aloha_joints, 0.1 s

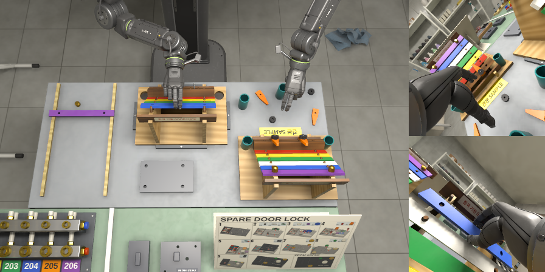R joints 23 12 -54 102 -46 -62 67, 562 1 198, 70 0 -71, 71 1 70, 20, tips 13 22 105, 18 54 106, 4 55 105, -8 34 56, -17 33 50. L joints 90 76 -120 104 47 -23 46, 513 371 152, 10 0 -100, -98 20 -10, 81, tips 13 11 103, 20 -89 104, 6 -90 105, -8 -33 56, -18 -33 50. Torso joints 822. Base. Camera 1049 79 1246, -34 1 -94, 1 100 0
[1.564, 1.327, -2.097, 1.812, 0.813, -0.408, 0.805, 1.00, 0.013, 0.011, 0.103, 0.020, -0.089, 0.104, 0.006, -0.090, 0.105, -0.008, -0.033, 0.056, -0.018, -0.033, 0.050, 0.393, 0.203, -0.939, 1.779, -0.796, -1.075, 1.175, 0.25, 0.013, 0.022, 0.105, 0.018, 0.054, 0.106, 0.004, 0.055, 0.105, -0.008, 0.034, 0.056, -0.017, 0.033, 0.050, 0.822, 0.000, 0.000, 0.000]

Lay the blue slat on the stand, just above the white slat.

[1.564, 1.327, -2.097, 1.812, 0.813, -0.408, 0.805, 1.00, 0.013, 0.010, 0.103, 0.020, -0.089, 0.104, 0.006, -0.090, 0.105, -0.008, -0.033, 0.056, -0.018, -0.033, 0.050, 0.397, 0.200, -0.937, 1.766, -0.797, -1.068, 1.180, 0.07, 0.014, 0.036, 0.101, 0.017, 0.045, 0.103, 0.004, 0.052, 0.103, -0.008, 0.034, 0.056, -0.018, 0.033, 0.050, 0.822, 0.000, 0.000, 0.000]
